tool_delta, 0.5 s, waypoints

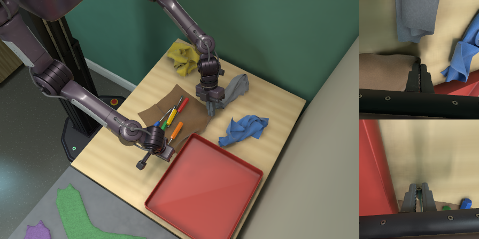R -46 1128 466, 9 99 13, -87 2 49, 9. L 154 1124 655, 14 88 -45, 73 -40 -55, 2. Base. Camera 1957, 2 88 48, 100 -2 0

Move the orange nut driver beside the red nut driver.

R467505487499500506491 L500499500500500500498 B500500500
